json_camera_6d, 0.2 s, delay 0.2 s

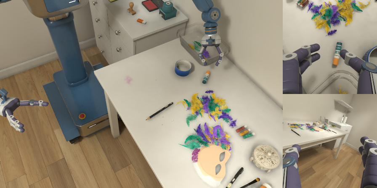R -422 82 943, 94 31 -13, -29 55 -78, 126, tips 0 -75 146, 12 74 147, -12 74 147. L 359 -161 1246, 9 95 30, -93 -3 37, 43, tips 0 30 145, 12 -29 146, -12 -29 146. Camera 1022, 2 -59 -81
{"right": {"position": [-0.422, 0.082, 0.943], "rotation": [0.168, -0.772, -0.613, -0.292, 0.554, -0.779], "gripper": 0.126, "thumb": [0.000, -0.075, 0.146], "index": [0.012, 0.074, 0.147], "middle": [-0.012, 0.074, 0.147]}, "left": {"position": [0.359, -0.161, 1.246], "rotation": [-0.360, 0.317, -0.878, -0.928, -0.026, 0.371], "gripper": 0.043, "thumb": [0.000, 0.030, 0.145], "index": [0.012, -0.029, 0.146], "middle": [-0.012, -0.029, 0.146]}}

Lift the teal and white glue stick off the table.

{"right": {"position": [-0.422, 0.082, 0.944], "rotation": [0.168, -0.773, -0.612, -0.292, 0.554, -0.779], "gripper": 0.126, "thumb": [0.000, -0.075, 0.146], "index": [0.012, 0.074, 0.147], "middle": [-0.012, 0.074, 0.147]}, "left": {"position": [0.353, -0.158, 1.258], "rotation": [-0.436, 0.339, -0.833, -0.897, -0.096, 0.431], "gripper": 0.043, "thumb": [0.000, 0.031, 0.145], "index": [0.012, -0.030, 0.146], "middle": [-0.012, -0.030, 0.146]}}
